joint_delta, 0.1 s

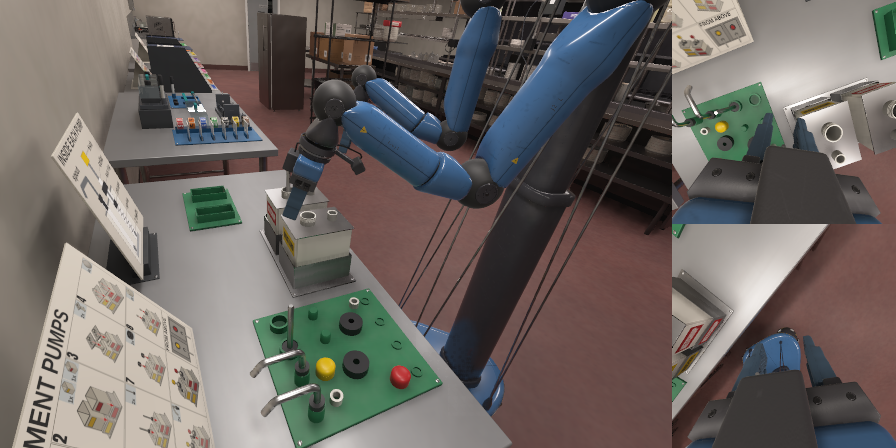R joints 23 -8 128 0 -111 -3, 373 -340 224, 15 -6 -99, -35 -94 1, 54. L joints -7 15 105 2 -103 -5, 565 152 254, 29 -7 -95, -21 -98 0, 32. Torso joints 845. Base. Camera 591 757 589, -17 -84 -52, -99 14 9

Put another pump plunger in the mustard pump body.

L563486500504518480500 B500500500
